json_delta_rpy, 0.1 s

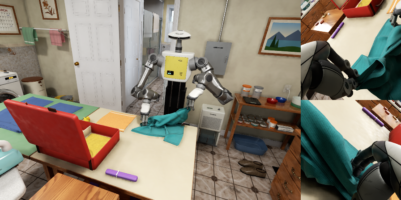R 646 -109 842, 4 1 -100, 99 13 4, 60, tips 12 13 134, 25 89 135, 7 89 135, -11 44 71. L 608 205 1015, 0 0 -100, -86 51 0, 0, tips 19 -54 131, 29 -61 137, 5 -42 130, -11 -51 131. Base. Camera 1653 225 1497, -88 -27 -40, -31 95 4

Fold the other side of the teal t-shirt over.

{"right": {"grip": 0.49, "thumb": {"thumb_x": 0.2, "thumb_y": 1.1, "thumb_z": 0.0}, "index": {"index_x": 0.0, "index_y": -0.9, "index_z": 0.0}, "middle": {"middle_x": 0.0, "middle_y": -0.9, "middle_z": 0.0}}}
